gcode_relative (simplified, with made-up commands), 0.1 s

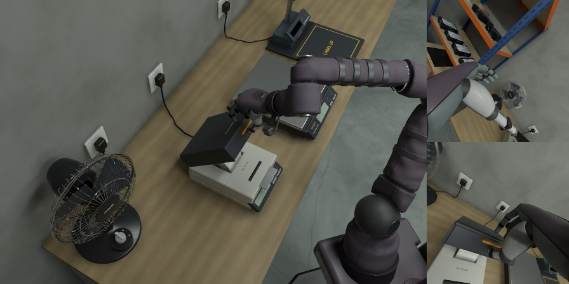R 348 -521 284, 12 -17 -98, 57 -79 21, 18, tips 15 18 139, 15 66 140, 7 36 71, -9 34 62, -23 33 56. L 466 76 491, 17 -97 -15, -97 -19 14, 114, tips 15 24 137, 21 -109 141, 4 -109 141, -13 -110 136, -28 -111 118. Camera 614 104 1136, -16 -56 -81, -96 27 1

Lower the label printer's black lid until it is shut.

T1 G91 G1 X-8.5 Y6.8 Z-10.4 A-1.7 B-1.0 C-2.9 S25.9
T1 M100 (thumb) 0.0 -2.2 0.1
T1 M100 (index) 0.0 1.3 -0.5
T1 M100 (middle) 0.0 -0.1 2.3
T1 M100 (ring) 0.0 -0.9 1.9
T1 M100 (little) 0.0 -0.4 1.5
